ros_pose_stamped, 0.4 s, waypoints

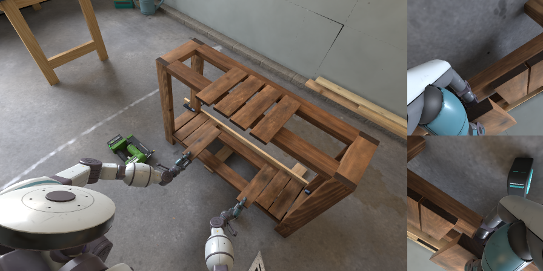R 952 -237 205, 94 1 35, 35 0 -94, 14, tips 21 40 153, 30 74 154, 6 74 154. L 952 238 207, 93 1 36, -36 0 93, 15, tips 21 -42 153, 29 -77 155, 5 -78 154. Base. Camera 337 -342 1585, 47 36 -80, 67 -74 6
right_pose: {position: {x: 0.9522, y: -0.2375, z: 0.2054}, orientation: {x: -0.406, y: 0.402, z: -0.577, w: 0.583}}
right_gripper: {position: 0.0140}
right_thumb: {thumb_x: 0.0213, thumb_y: 0.0397, thumb_z: 0.1531}
right_index: {index_x: 0.0295, index_y: 0.0744, index_z: 0.1541}
right_middle: {middle_x: 0.0060, middle_y: 0.0739, middle_z: 0.1543}
left_pose: {position: {x: 0.9521, y: 0.2379, z: 0.2070}, orientation: {x: 0.398, y: 0.404, z: 0.583, w: 0.582}}
left_gripper: {position: 0.0146}
left_thumb: {thumb_x: 0.0214, thumb_y: -0.0425, thumb_z: 0.1529}
left_index: {index_x: 0.0293, index_y: -0.0773, index_z: 0.1550}
left_middle: {middle_x: 0.0053, middle_y: -0.0777, middle_z: 0.1543}
base: {forward: 0.0000, left: 0.0000, turn_left: 0.000}

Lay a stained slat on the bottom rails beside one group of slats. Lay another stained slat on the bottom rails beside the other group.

right_pose: {position: {x: 0.9881, y: -0.2380, z: 0.1750}, orientation: {x: -0.414, y: 0.409, z: -0.573, w: 0.578}}
right_gripper: {position: 0.0003}
right_thumb: {thumb_x: 0.0228, thumb_y: 0.0707, thumb_z: 0.1412}
right_index: {index_x: 0.0291, index_y: 0.0566, index_z: 0.1475}
right_middle: {middle_x: 0.0065, middle_y: 0.0633, middle_z: 0.1502}
left_pose: {position: {x: 0.9876, y: 0.2383, z: 0.1758}, orientation: {x: 0.407, y: 0.414, z: 0.576, w: 0.576}}
left_gripper: {position: 0.0004}
left_thumb: {thumb_x: 0.0244, thumb_y: -0.0708, thumb_z: 0.1416}
left_index: {index_x: 0.0291, index_y: -0.0560, index_z: 0.1473}
left_middle: {middle_x: 0.0059, middle_y: -0.0671, middle_z: 0.1504}
